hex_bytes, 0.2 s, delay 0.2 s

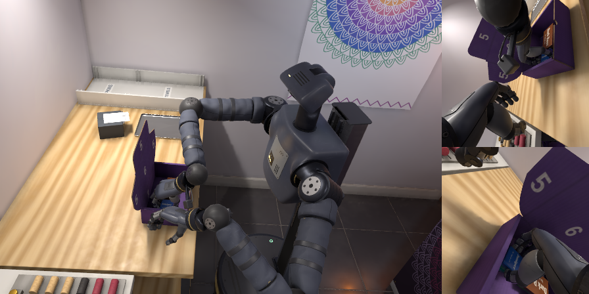R -118 950 813, -2 98 18, -100 -2 1, 44, tips 15 15 125, 21 75 126, 5 74 125, -13 69 121, -27 69 109. L -99 858 625, -48 85 -19, 63 19 -75, 45, tips 15 -17 124, 22 -77 125, 4 -77 126, -12 -78 122, -27 -80 109. Base. Camera 1834, 6 62 78, 100 -9 0

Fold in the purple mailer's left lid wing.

8008008008008008002F07FF7648008008B68008008BC8018008C98077FF8E07E2800800800800800800883800800800800800800800800800800800800800800800800800800
